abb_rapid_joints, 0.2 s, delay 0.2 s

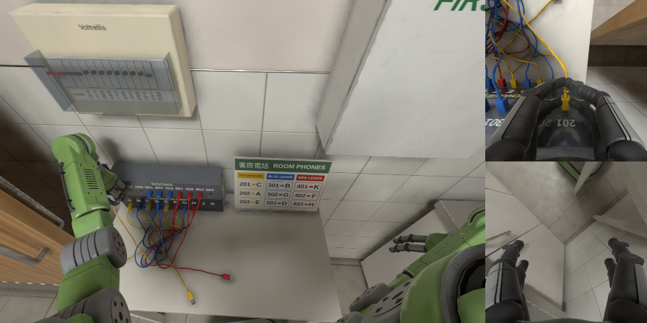R joints 66 -9 50 77 108 162 1, 241 -561 981, 0 0 -100, 77 64 0, 126, tips 18 -74 147, 18 74 147, -18 74 147, -18 -74 147. L joints 24 25 31 52 125 141 2, 564 409 990, -2 0 -100, 17 98 0, 0, tips 18 3 147, 18 -6 148, -18 -13 146, -18 11 146. Torso joints 807. Base. Camera 109 -9 1651, 66 -7 -75, -11 -99 0
T_ROB_R: MoveAbsJ [66.4,-9.2,49.8,77.1,107.7,162.2,1.3], vmax, fine, tool0;
T_ROB_R: g_MoveTo 126.1;
T_ROB_R: Set_thumb [18.4,-73.8,146.7];
T_ROB_R: Set_index [18.4,73.7,146.7];
T_ROB_R: Set_middle [-18.4,73.7,146.7];
T_ROB_R: Set_ring [-18.4,-73.7,146.7];
T_ROB_L: MoveAbsJ [23.5,25.1,31.2,52.3,124.8,141.2,1.5], vmax, fine, tool0;
T_ROB_L: g_MoveTo 0.0;
T_ROB_L: Set_thumb [18.4,2.8,146.5];
T_ROB_L: Set_index [18.4,-6.0,148.1];
T_ROB_L: Set_middle [-18.4,-12.6,145.7];
T_ROB_L: Set_ring [-18.4,11.4,145.8];
Set_torso [806.8];
Set_base [0.0,0.0,0.0];

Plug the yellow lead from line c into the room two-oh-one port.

T_ROB_R: MoveAbsJ [66.0,-8.9,49.5,77.0,107.6,162.1,1.7], vmax, fine, tool0;
T_ROB_L: MoveAbsJ [22.7,28.8,28.0,50.7,126.9,138.5,4.4], vmax, fine, tool0;
T_ROB_L: Set_thumb [18.4,-28.2,124.5];
T_ROB_L: Set_index [18.4,39.6,111.0];
T_ROB_L: Set_middle [-18.4,29.4,116.2];
T_ROB_L: Set_ring [-18.4,-31.1,115.5];
Set_base [-0.1,0.0,0.0];
